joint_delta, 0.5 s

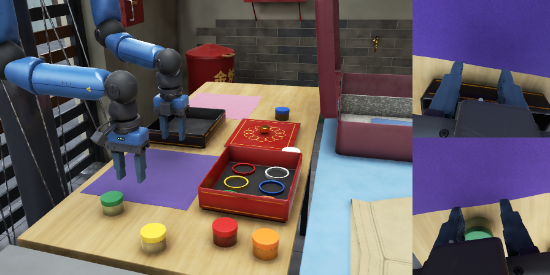R joints 0 -9 96 0 -88 -89, 372 -216 65, -1 0 -100, 100 -1 -1, 45. L joints -30 -2 89 0 -88 -61, 376 48 66, 0 1 -100, -100 1 0, 45. Torso joints 840. Base. Camera 838 -968 526, -31 87 -39, 95 32 -4

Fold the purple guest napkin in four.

R487515391501602509460 L493522382502602507460 B500500500
